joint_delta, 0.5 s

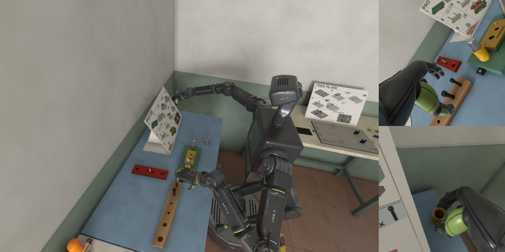R joints 87 54 -104 60 70 -36 78, 674 -465 898, 33 31 -89, 67 -74 -1, 27, tips 15 25 124, 24 67 125, 6 67 125, -10 40 64, -21 39 58. L joints 18 67 -12 135 56 -65 17, 427 253 969, 27 3 -96, -84 50 -22, 70, tips 15 -4 124, 23 -89 125, 6 -89 126, -10 -40 66, -22 -39 59. Torso joints 398. Base. Camera 363 718 1758, 10 -75 -66, -98 -18 6

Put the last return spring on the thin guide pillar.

R605607506667489401498485t501513497i499493499m500495499r500500494l501501495 L498500501501499501500500t500500500m500500500r500500500l500500500 B500500500
